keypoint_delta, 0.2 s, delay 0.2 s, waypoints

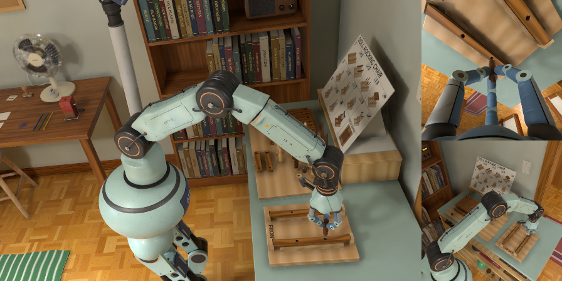R 205 1032 811, 0 100 1, 99 0 15, 10, tips 0 -11 146, 12 7 146, -12 7 146. Base. Camera 1165, -9 63 77, 99 15 0

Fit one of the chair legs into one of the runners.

R499512498511501503491501500t500511494i484491491m516493490 B500500500
